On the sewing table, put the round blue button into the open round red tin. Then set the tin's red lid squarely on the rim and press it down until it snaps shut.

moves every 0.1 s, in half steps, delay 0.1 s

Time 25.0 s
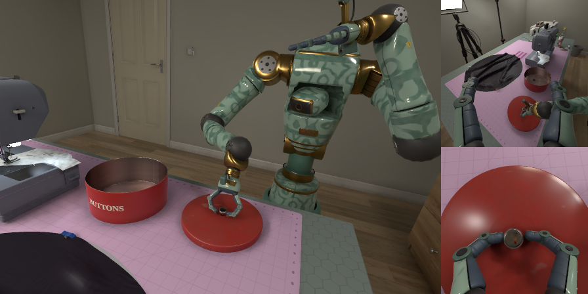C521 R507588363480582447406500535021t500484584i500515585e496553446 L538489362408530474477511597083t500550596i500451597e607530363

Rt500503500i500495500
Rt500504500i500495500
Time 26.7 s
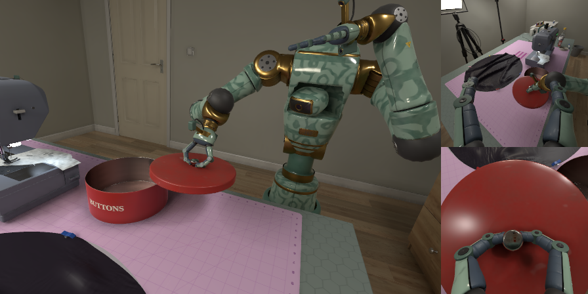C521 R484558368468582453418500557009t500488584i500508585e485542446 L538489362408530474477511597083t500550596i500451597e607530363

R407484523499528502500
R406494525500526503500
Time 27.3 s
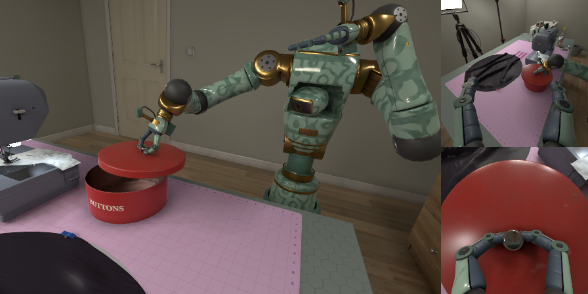C521 R453556375456582464437500577009t500488584i500508585e481535452 L538489362408530474477511597083t500550596i500451597e607530363

R466522511
R482520506
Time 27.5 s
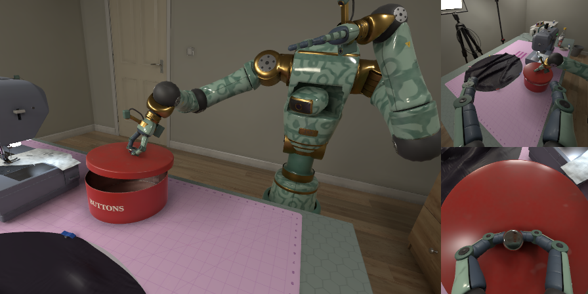C521 R447559377455582465438500579009t500488584i500508585e480534452 L538489362408530474477511597083t500550596i500451597e607530363

R495514503
R500506503
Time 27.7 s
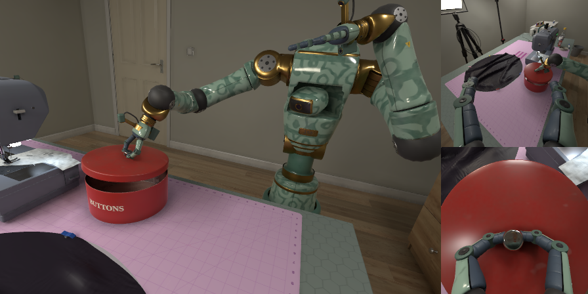C521 R444561377455582465438500579009t500488584i500508585e480534453 L538489362408530474477511597083t500550596i500451597e607530363

R503502502e505510494
hold
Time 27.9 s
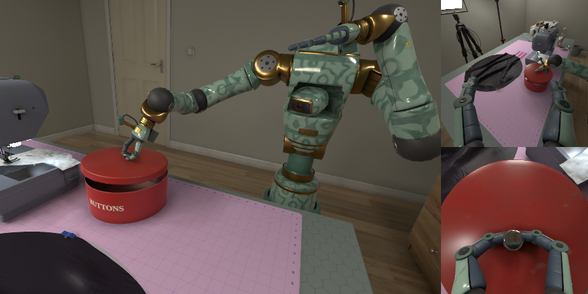C521 R444562377455582465438500579009t500488584i500508585e480535453 L538489362408530474477511597083t500550596i500451597e607530363

hold
hold
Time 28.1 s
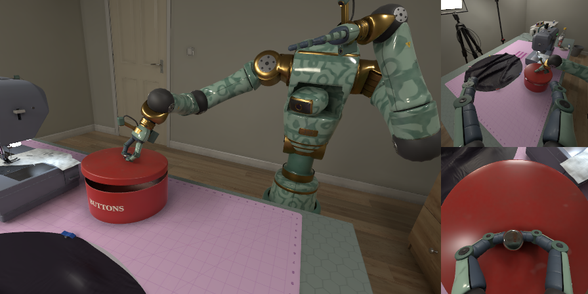C521 R444563377455582465438500579009t500488584i500508585e481536453 L538489362408530474477511597083t500550596i500451597e607530363

R501504498503500492500
R501510498508500486500
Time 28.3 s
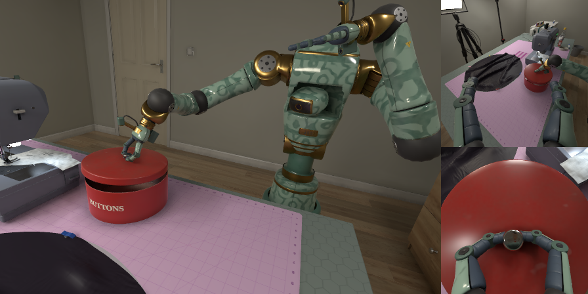C521 R444562377455582465438500579009t500488584i500508585e481536453 L538489362408530474477511597083t500550596i500451597e607530363

R501516498507500491500
R502520501
